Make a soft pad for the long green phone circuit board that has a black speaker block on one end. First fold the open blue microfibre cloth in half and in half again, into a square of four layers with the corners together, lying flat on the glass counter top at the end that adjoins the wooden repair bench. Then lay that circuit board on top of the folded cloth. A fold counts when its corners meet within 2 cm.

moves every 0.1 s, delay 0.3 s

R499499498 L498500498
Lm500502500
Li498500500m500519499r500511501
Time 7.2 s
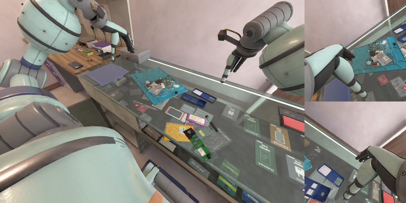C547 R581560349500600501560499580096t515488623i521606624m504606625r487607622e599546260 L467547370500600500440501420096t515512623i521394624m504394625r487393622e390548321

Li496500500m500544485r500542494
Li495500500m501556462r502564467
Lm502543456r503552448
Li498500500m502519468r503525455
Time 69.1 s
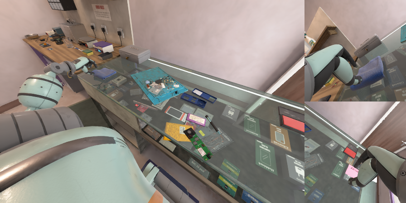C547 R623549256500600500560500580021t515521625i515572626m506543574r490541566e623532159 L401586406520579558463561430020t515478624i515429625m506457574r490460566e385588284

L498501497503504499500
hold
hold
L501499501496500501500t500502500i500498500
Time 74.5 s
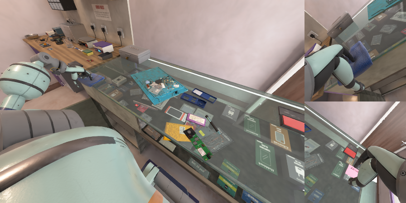C547 R623550256500600500560500580021t515521625i515572626m506543574r490541566e623532159 L389598389497600508443505418050t515498624i515409625m506457574r490460566e377572288

L497479496509501493500t500492500i500509500
L495485494511501492500t500489500i500509499
L493492492514500490500t500499500i500500499
L493498490515500489500t500493500i500506500m500500499r500500499e508522487
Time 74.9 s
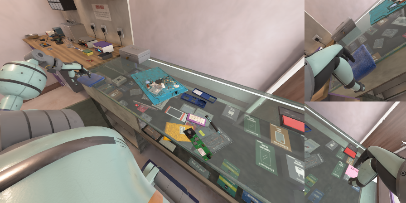C547 R623549256500600500560500580021t515521625i515572626m506543574r490541566e623532159 L388591389504599517442516420046t515496624i515413626m506457574r490460566e377574286

L493501489515501489500t500499500i500503500m500499500r500500501
L492501490515501489500t500497500m500499500r500500501
R499500499 L492501490515501489500i500501500m500500501r500500501
L493501490514501489500t501493500i501507500m500501499r500500499
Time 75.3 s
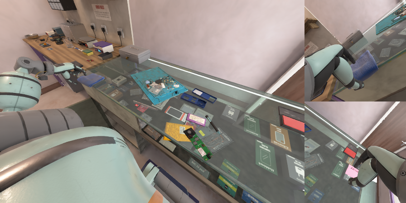C547 R623549256500600500560500580021t515521625i515572626m506543574r490541566e623532159 L386589386518591537446541426035t515488625i515420625m506456574r490460566e381585278

L492502490514501489500t500501500i500501500m500501500r500500499
L492503491514501489500t500498500i500499500
L494504493514500489500
L496506495514500490500t500499500
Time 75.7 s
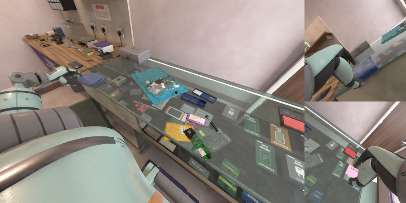C547 R623550256500600500560500580021t515521625i515572626m506543574r490541566e623532159 L384589382533577555454564439030t515485625i516424625m506457574r490460566e388596275

L497509496513500491500
L497511497512500491500
L498512498512501491500
L499511498512501491500
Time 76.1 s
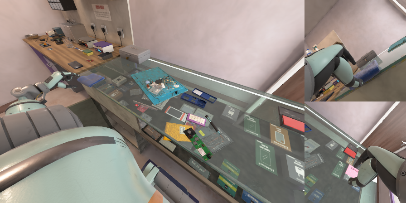C547 R623550256500600500560500580021t515521625i515572626m506543574r490541566e623532159 L382591381543558569465582454032t515486625i515421625m506457574r490460566e397604277

L499511498512500491500
L498510498510500492500
L498508499508500493500
L499505499505500496500
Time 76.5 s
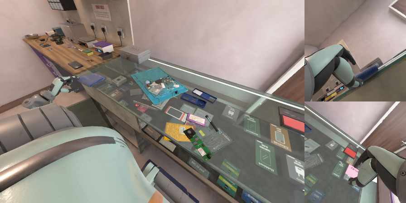C547 R623550256500600500560500580021t515521625i515572626m506543574r490541566e623532159 L382595380550538578476593471032t515486625i515421625m506457574r490460566e405609281

L500502499502500498500
hold
hold
hold
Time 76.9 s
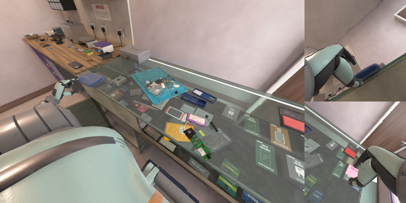C547 R623550256500600500560500580021t515521625i515572626m506543574r490541566e623532158 L382598380553527581483596478032t515486625i515421625m506457574r490460566e408610284

hold
L498500500
hold
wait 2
L501501502502500501500t500497500i500503500
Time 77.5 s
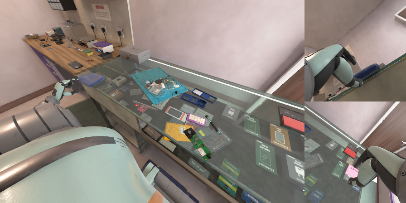C547 R623550256500600500560500580021t515521625i515572626m506543574r490541566e623532159 L382598380553527581483596478032t515486625i515421625m506457574r490460566e407610284

L504503504505500502500t500498500i500502500
L506504505506500502500t500492499i500507499m500500499r500500499
L506504505505499502500t500498500i500502500m500499500r500500501
L506503506504499502500t500497500i500503500
